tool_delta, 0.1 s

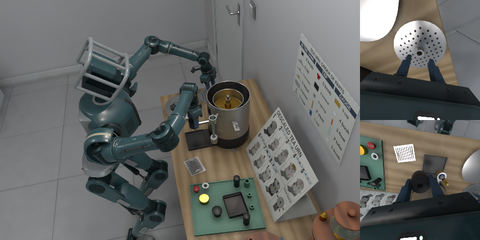R -73 1207 1147, 0 100 -1, -49 1 87, 43. L 32 1377 1582, 15 98 -8, 52 -1 85, 44. Base. Camera 1432, -8 71 69, 99 11 0

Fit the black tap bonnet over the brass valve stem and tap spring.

R475547483500500481490 L500500500 B500500500
